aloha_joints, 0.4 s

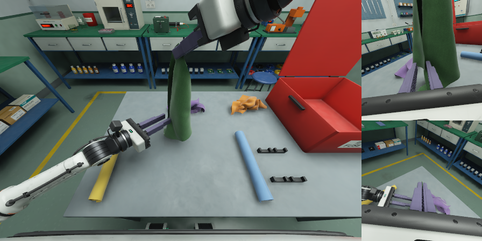R joints 163 26 -138 118 -55 16 25, 485 3 1187, 58 58 -57, 70 -71 1, 2. L joints 18 52 -46 122 18 -14 -150, 498 66 920, 69 -70 -17, -71 -70 0, 26. Torso joints 332. Base. Head 0 48. Camera 149 0 1299, 67 0 -74, 0 -100 0
[0.307, 0.904, -0.796, 2.132, 0.316, -0.247, -2.611, 0.20, 2.844, 0.451, -2.408, 2.058, -0.959, 0.276, 0.441, 0.02, 0.332, 0.000, 0.000, 0.000, -0.002, 0.839]

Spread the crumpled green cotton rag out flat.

[0.330, 0.904, -0.812, 2.119, 0.316, -0.244, -2.600, 0.20, 2.844, 0.450, -2.409, 2.059, -0.959, 0.276, 0.442, 0.00, 0.332, 0.000, 0.000, 0.000, -0.003, 0.839]
